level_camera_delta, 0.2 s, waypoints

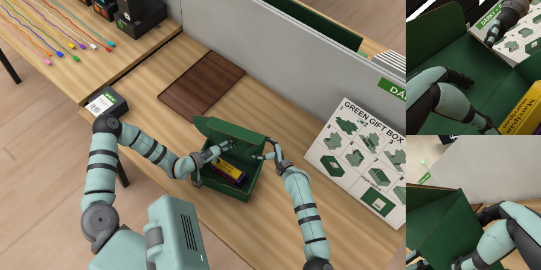R 185 1193 679, -88 28 39, 41 0 91, 59, tips 11 2 104, 18 73 106, 4 73 105. L 72 1252 684, 58 73 37, -61 69 -39, 81, tips 15 8 102, 18 -88 105, 3 -90 105. Base. Camera 1356, -1 85 52, 100 1 0

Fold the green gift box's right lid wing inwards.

R499500503501501500498t502501500i500500500m500498500 L500503500500500499500t501506498i500498500m500499501 B500500500
